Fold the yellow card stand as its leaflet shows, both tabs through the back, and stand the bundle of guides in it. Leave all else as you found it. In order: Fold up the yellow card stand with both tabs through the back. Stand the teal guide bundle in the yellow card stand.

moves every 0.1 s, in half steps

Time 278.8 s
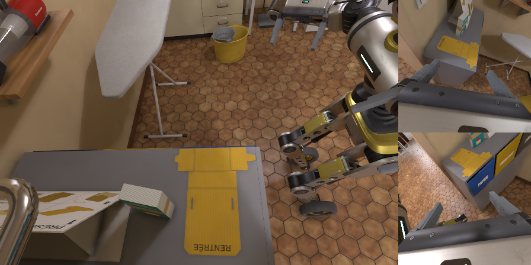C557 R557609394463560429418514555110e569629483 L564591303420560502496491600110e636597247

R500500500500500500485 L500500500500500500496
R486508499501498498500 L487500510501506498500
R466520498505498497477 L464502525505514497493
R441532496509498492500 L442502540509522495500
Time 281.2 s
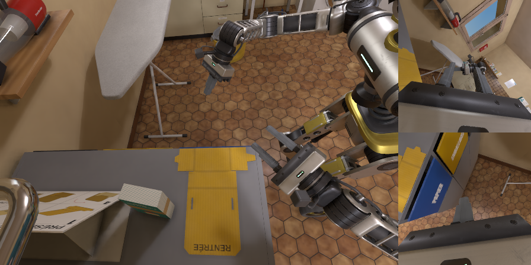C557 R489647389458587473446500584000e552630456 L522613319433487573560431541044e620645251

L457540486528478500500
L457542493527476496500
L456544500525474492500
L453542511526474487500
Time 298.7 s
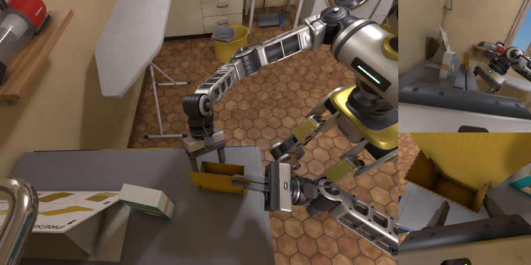C557 R490655314509583445412481457075e524627402 L505625298403482514516492598002e617636248

L504506527480502502500
L500506516
hold
hold
hold
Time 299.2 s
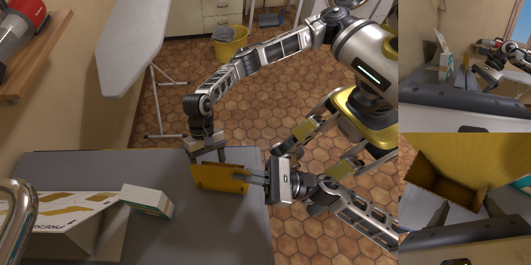C557 R490655314509583445412481457076e524627402 L506625302403482517516503599002e616635248

L498506499501500498500
R499498502500502500504 L498506493504500498520
R492486519501506498500 L498504493504502498500
R486472540500512497507 L503500497503500500500
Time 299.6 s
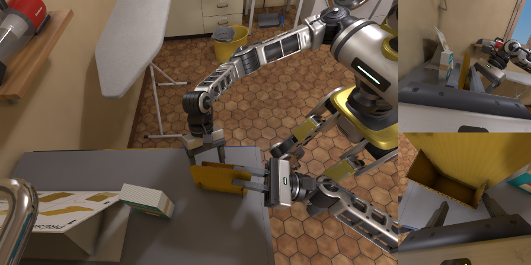C557 R489653316508583445410482459086e524627403 L505625301403483517517500599022e617636248

R483456553499522494500 L520502498
R483446556502530491505e492490545 L541506494
R486440553503534493500 L564504490500502503500
R487442548503534493505 L579500492502502507500
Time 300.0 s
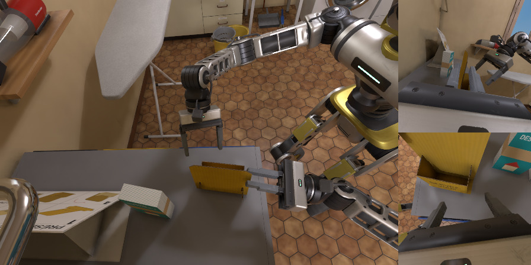C557 R486641328500583445403487480096e522624413 L516626299403481517517500599022e624635247

R483442543502534491500 L584488498505502517500
R480440535503536490506 L579476504508504522500
R476440527503536490500 L561476508506504521500
R473440517503534493505 L541480507503504515500
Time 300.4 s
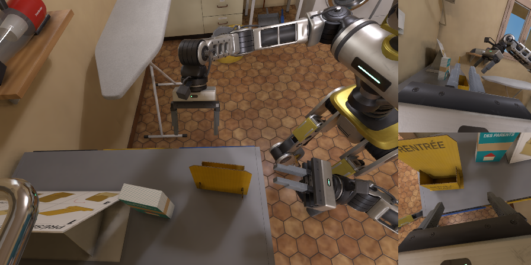C557 R481628335492584447400494506107e521617417 L531622300407468518519498598022e638635246

R471440507503534493500 L520488504504502508500
R470440502503534493503 L507496501
R473446499503530493500
R478458498502524494500
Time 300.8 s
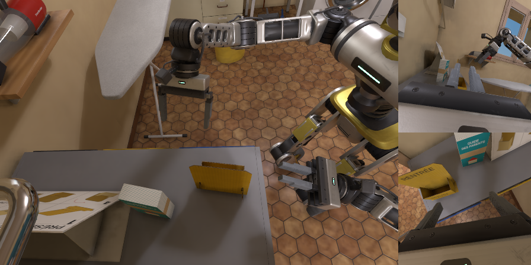C557 R475616335485586452404500529110e521606411 L533621301408466518520497598022e639635246

R488478498500514497500
R497494500
hold
R500500500
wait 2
B501500501
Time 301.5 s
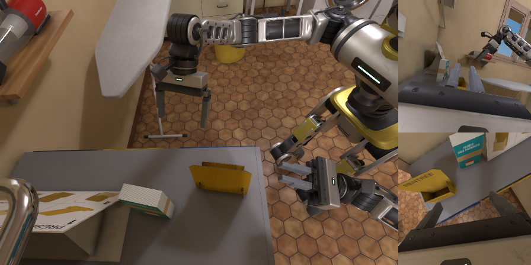C557 R474614335484586453406500533110e522604410 L533621301408466518520497598022e639635246

B503500501
B504500502
B504500502
B505500503
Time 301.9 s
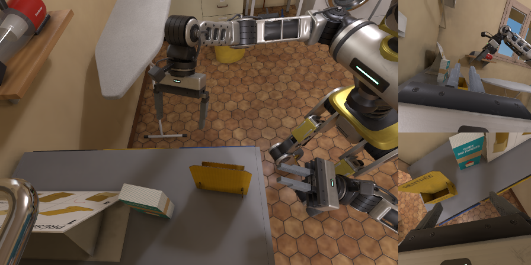C557 R473614334484586452405500533110e520604409 L532621300408466517519497598022e639635245

B506500504
B507500504
B508500504
B508500505
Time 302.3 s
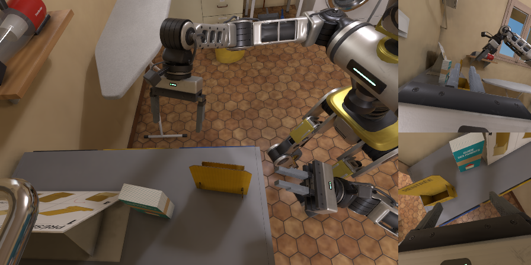C557 R471614331484586452405500531110e517604406 L530621297407466516518497598022e637635244

B509500505
B510500505
B510500506
B510500506
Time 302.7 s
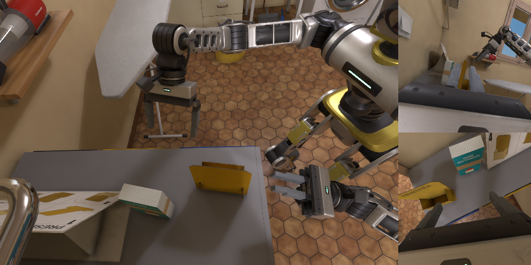C557 R468614327485586452405500530110e513604403 L527621294407466515517497599022e636635243

B510500506
B511500506
B511500506
B511500506
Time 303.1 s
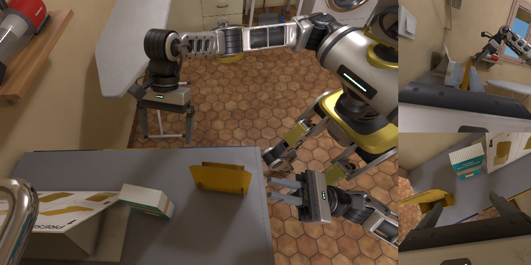C557 R464614322486586452404500528110e508604399 L524621291407466513515497599022e634635242

B511500506
B510500506
B510500506
B510500506
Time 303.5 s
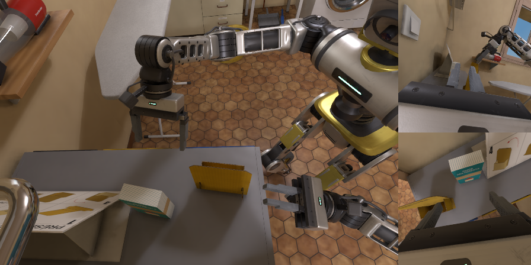C557 R461614318487586452404500526110e503604395 L522621287407466511513497599022e632635240

B510500505
B509500505
B508500505
B507500504
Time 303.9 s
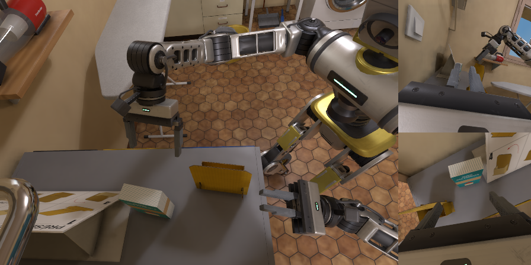C557 R458614314488586451403500525110e499604392 L519621284407466510512497599022e630635239

B507500504
B506500503
B505500503
B504500502
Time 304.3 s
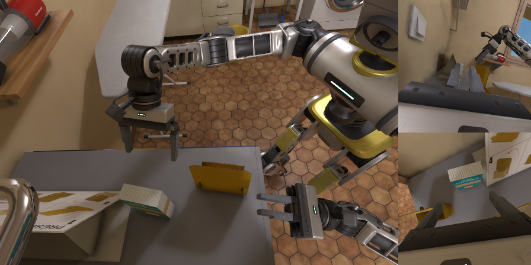C557 R457614311488586451403500524110e497604390 L518621282406466509511497599022e629635238

B503500502
B502500501
hold
hold
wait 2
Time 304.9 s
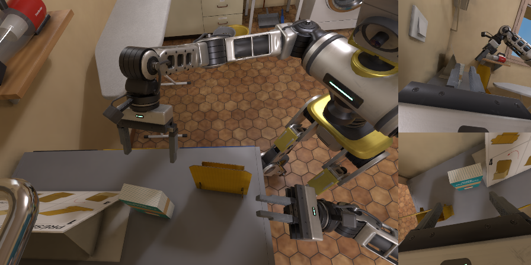C557 R456614310488586451403500524110e496604389 L517621282406466509510497599022e629635237

hold
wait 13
R488510477493500502500
R475520454483498505500
R467532435481498505500
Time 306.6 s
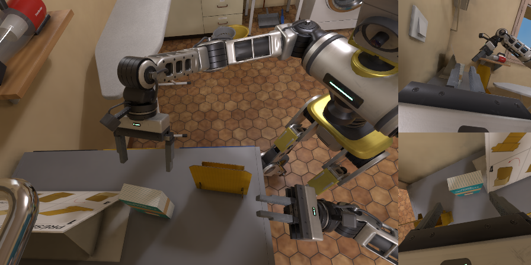C557 R453617304487582445403500523110e496605387 L517621281406466509510497599022e629635237

R468536428483498505500
R477538436
R486542450
R490548464
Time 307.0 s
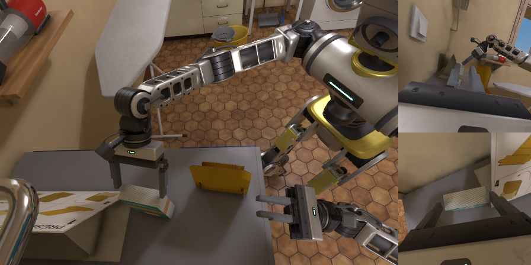C557 R448626291487579440402500522110e500606376 L517621281406466509510497599022e629635237

R493554474
R494550482
R498540490
R498522496
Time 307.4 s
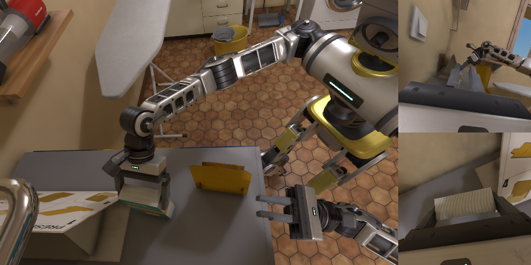C557 R448636288487579440402500522110e502610372 L517621281406466509510497599022e629635237

R498508499
hold
R500498500500500500460
R500500500500500500460
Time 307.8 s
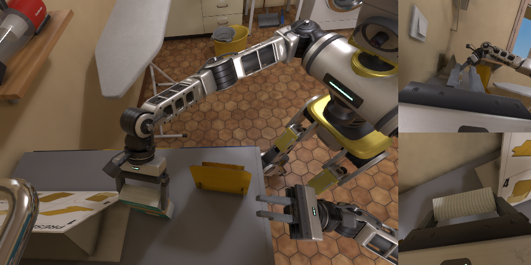C557 R447636288486579440402500522104e502611372 L517621282406466509510497599022e629635237

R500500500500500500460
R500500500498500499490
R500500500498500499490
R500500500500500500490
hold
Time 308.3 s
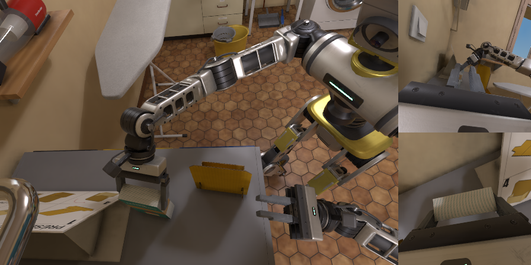C557 R447636288486579440402500522105e502611372 L517621282406466509510497599022e629635237

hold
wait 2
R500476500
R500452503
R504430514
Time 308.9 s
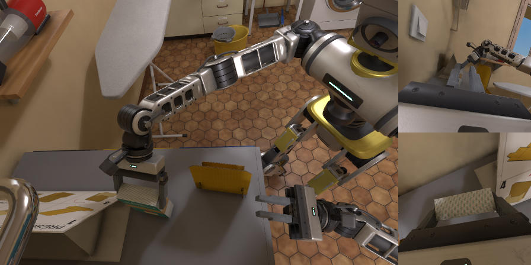C557 R447633288486579440402500522106e502608372 L517622281406466509510497599022e629635237

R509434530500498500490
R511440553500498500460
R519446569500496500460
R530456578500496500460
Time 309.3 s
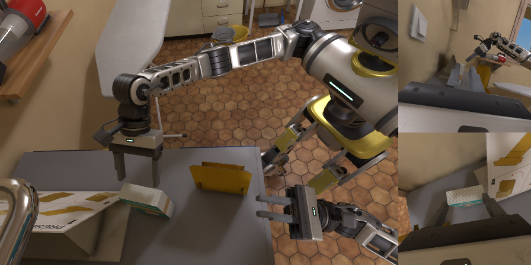C557 R450618298487579440402500520067e498605382 L517621282406466509510497599022e629635237

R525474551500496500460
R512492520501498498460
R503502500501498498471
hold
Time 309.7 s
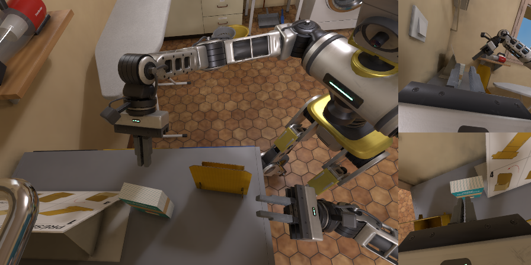C557 R453614305488579440402499519000e495607390 L517621281406466509510497599022e629635237

hold
R496506489500502500540
R492514478500502500540
R490516471500502500540
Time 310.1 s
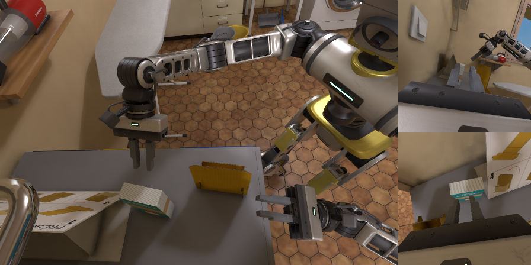C557 R452616303488579440402500519039e496607387 L517621282406466509510497599022e629635237

R489516473500504500540
R489516473500504500540
R490516474500502500532
R490514474500502500500
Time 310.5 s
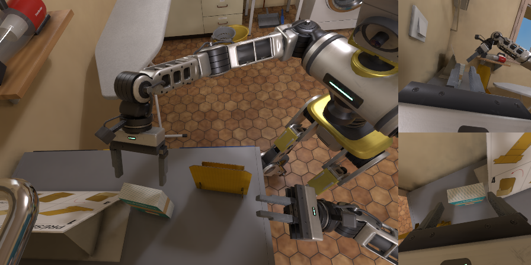C557 R450619297487579440402500521110e498606381 L517621282406466509510497599022e629635237

R490516477500504500500
R493528477
R493542477
R494552479
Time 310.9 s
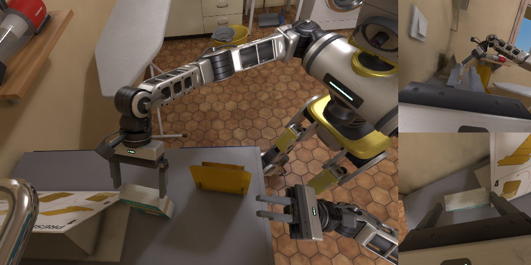C557 R448625291486579440403500523110e500606376 L517621282406466509510497599022e629635237

R495552481
R496546486
R498536490
R500522497
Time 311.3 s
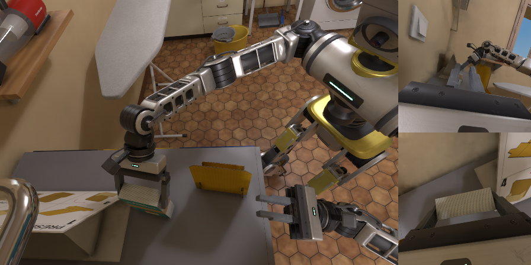C557 R448634288486579440403500523110e501611374 L517621281406466509510497599022e629635237

hold
hold
hold
R500500500500500500460
